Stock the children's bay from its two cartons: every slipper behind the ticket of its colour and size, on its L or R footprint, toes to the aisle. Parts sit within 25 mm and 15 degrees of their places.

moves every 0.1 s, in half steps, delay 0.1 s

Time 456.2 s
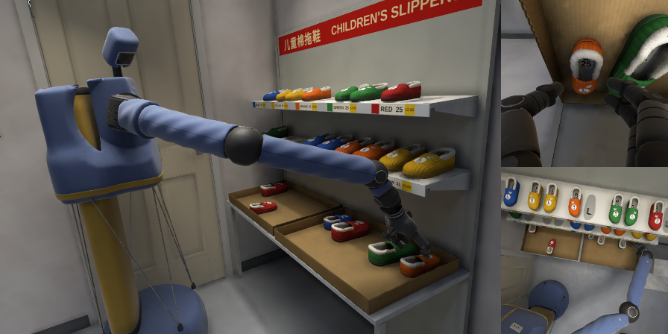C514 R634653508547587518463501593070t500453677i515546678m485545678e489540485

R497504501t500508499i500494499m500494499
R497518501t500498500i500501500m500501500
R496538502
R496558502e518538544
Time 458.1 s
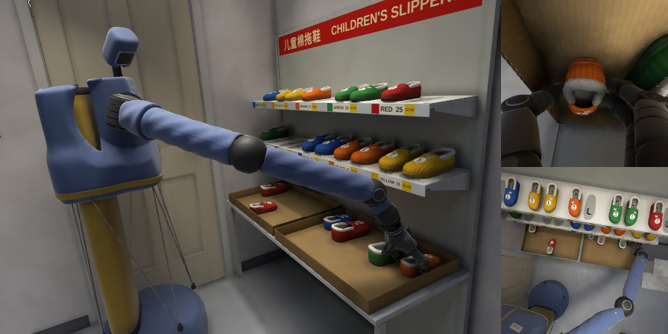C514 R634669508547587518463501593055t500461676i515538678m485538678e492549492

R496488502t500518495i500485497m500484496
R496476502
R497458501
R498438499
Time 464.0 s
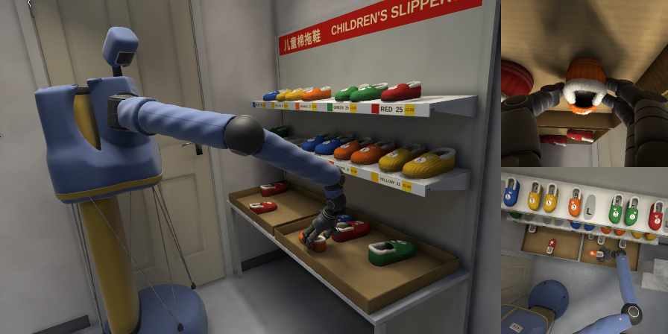C514 R558669564479586546409500458059t500459676i515540678m485540678e490533484

Rt500488500i500511500m500511500
Rt500490500
Rm500507500
hold
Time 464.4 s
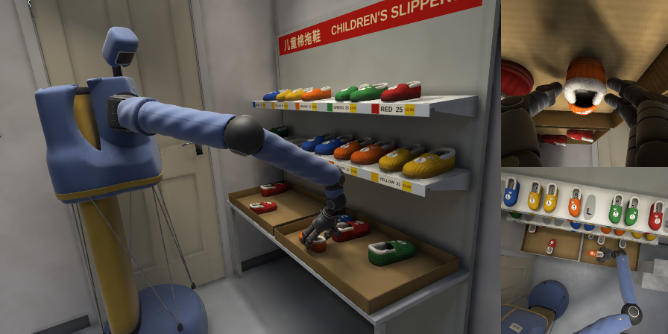C514 R558669564479586546409500458078t500449676i515549678m485550678e490533484

hold
R497494501494500498500
R496490502489500495500
R498486503481500492500
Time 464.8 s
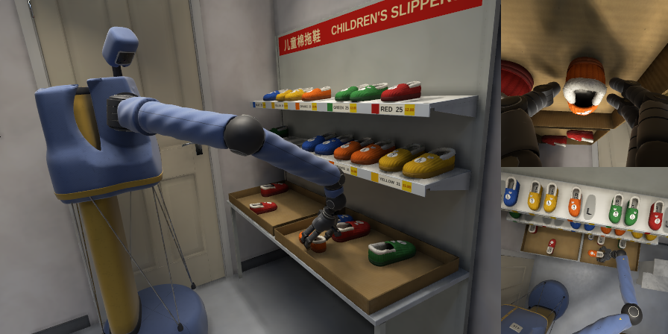C514 R558668564480588543409500458081t500448676i515551678m485551678e490531484

R498484503476500489500
R498482506470500487500
R495486504467500485500
R498488503467500485500
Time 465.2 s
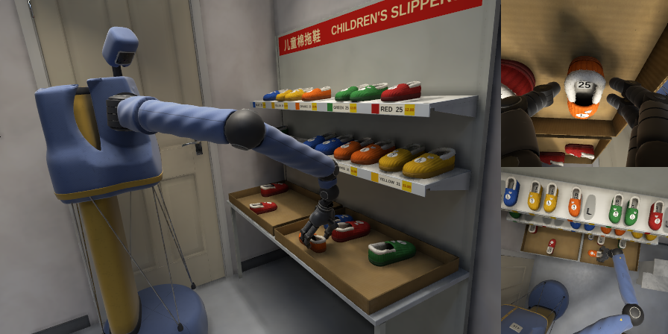C514 R558666564488596527409500458081t500448676i515551678m485551678e492526486

R498492503466500486500
R498496506466500486500
R497500505467500485500e533488554
R497504505467502485500
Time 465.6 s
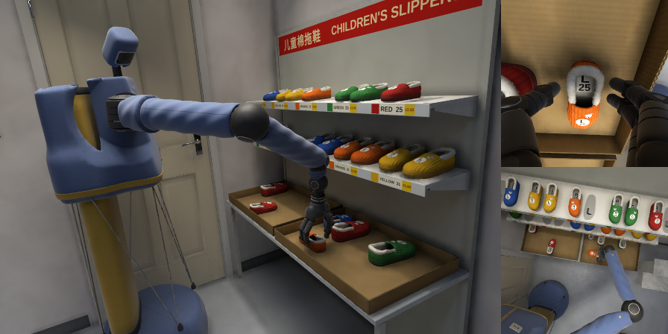C514 R558666564499600503409500458081t500448676i515551678m485551678e497523494

R495506504467502485500
R498506503470500487500
R498506503477500491500
R498504503485500494500
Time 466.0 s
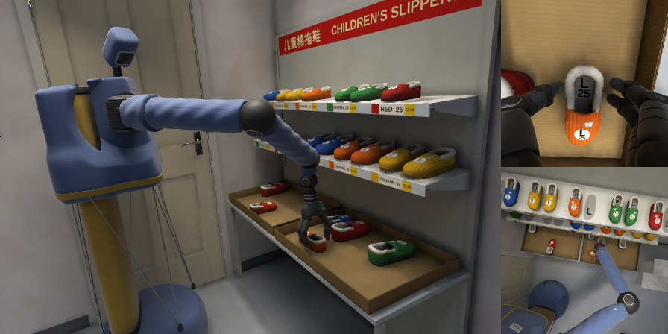C514 R558668564509598481409500459081t500448676i515551678m485551678e503523505

R496502502489500495500
hold
R497498501
hold
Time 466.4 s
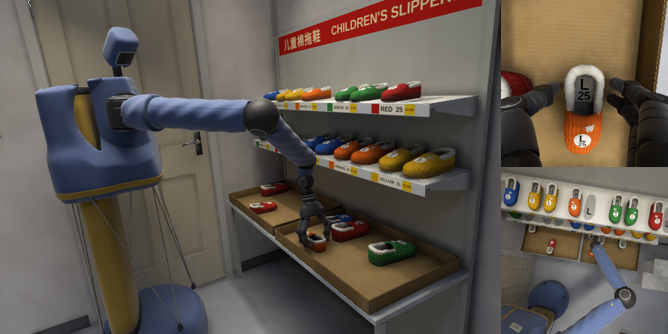C514 R558668564511596475409500459081t500448676i515551678m485551678e504523508

hold
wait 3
R499498502
hold
hold
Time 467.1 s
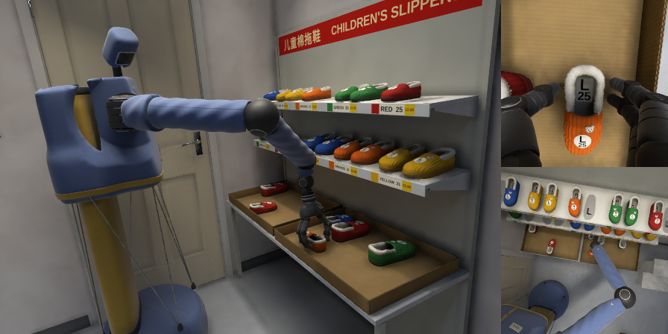C514 R558669564511596475409500459081t500448676i515551678m485551678e504523508

hold
Rt500509500i500492500m500492500
Rt500512500i500488500m500488500
Rt500512500i500488500m500488500
Rt500512500i500488500m500488500
Rt500512500i500488500m500488500
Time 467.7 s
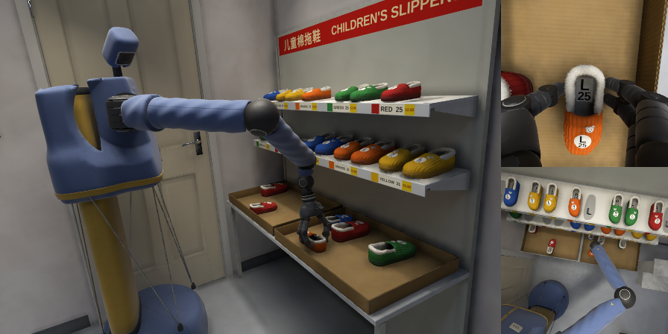C514 R558669564511596475409500459058t500459676i515540678m485540678e504523508

Rt500502500i500499500m500498500
Rt500509498i500494499m500493498
Rt500516495i500489497m500488496
R498490499t500518495i500487497m500486497
R497478501t500519495i500485497m500484497
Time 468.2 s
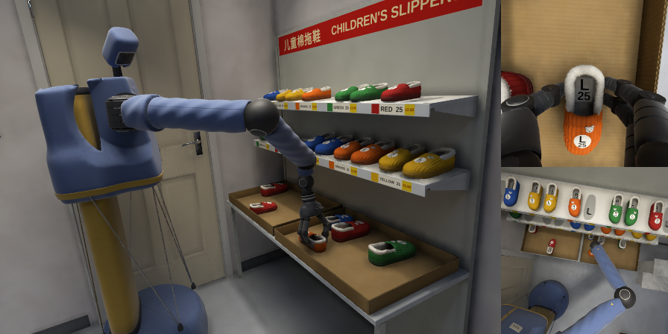C514 R558669564511596475409500459054t500461677i515538678m485538678e504523508

R499458502
R499438502
R499426502
R497422501e497460491
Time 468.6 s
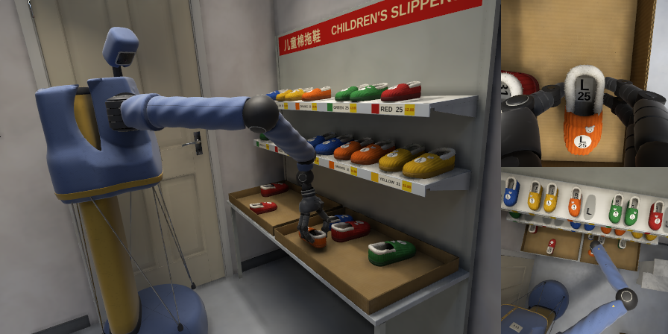C514 R558659564512596475409501459054t500461676i515538678m485538678e503517505

R499432502
R499450502
R497472501
hold
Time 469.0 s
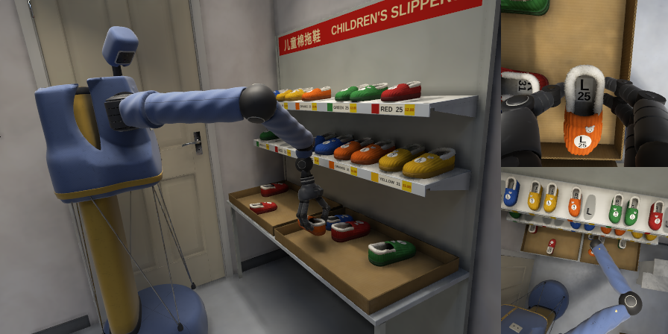C514 R558647564512596475409501459054t500461676i515538678m485538678e502511503

R499494502
hold
hold
R495480507500494500500
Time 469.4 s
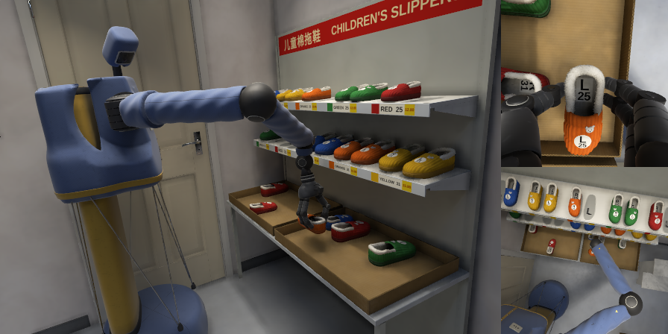C514 R558646564511596475409500459054t500461676i515538678m485538678e502511503

R495462511500488500500
R494434520500480500500
R492414526499474502500
R492400529499470502500e493446495
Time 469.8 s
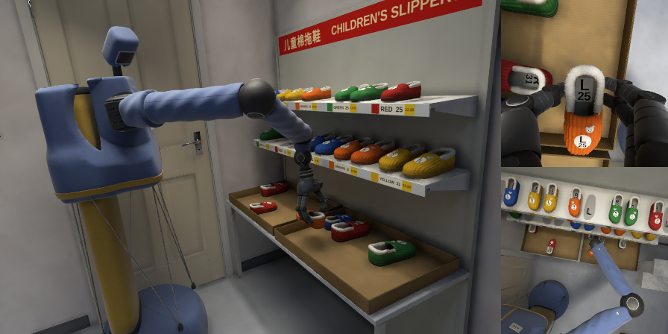C514 R558636567514596477414500449054t500461676i515538678m485538678e501504501

R493396532500468500500
R492392533500468500500
R490392532499466502500
R493394532499466502500e487450491
